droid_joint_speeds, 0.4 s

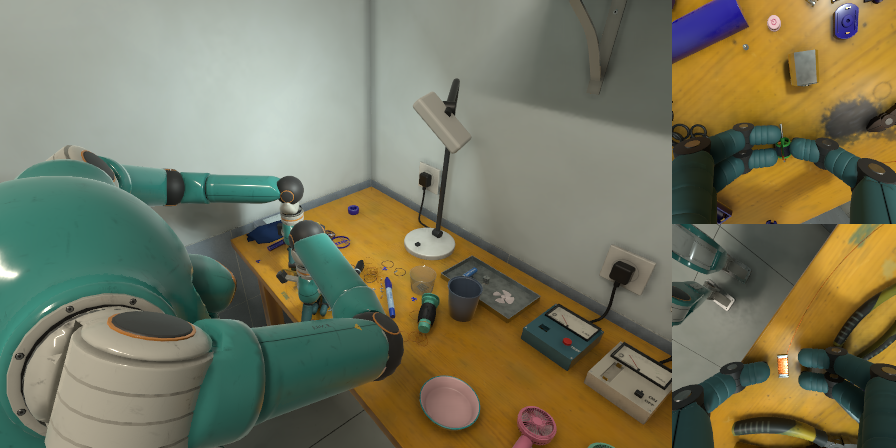R joints 72 9 -66 82 55 -93 42, 384 95 4, 0 0 -100, 78 63 0, 24, tips 0 -21 129, 12 20 130, -12 20 130. L joints 45 56 -38 95 62 -88 89, 457 313 -2, -2 1 -100, -63 -78 1, 8, tips 0 14 128, 12 -11 129, -12 -13 130. Torso joints 456. Camera 81 -499 690, 45 71 -54, 83 -56 -5

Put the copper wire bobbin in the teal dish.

[0.00, 0.00, 0.00, 0.00, 0.00, 0.00, 0.00, 0.81, 0.000, 0.000, 0.000, 0.000, 0.000, 0.000, 0.000, 0.000, 0.000, 0.00, 0.00, 0.00, 0.00, 0.00, 0.00, 0.00, 0.96, 0.000, -0.003, -0.002, 0.000, 0.004, -0.001, 0.000, 0.004, -0.002, 0.000]
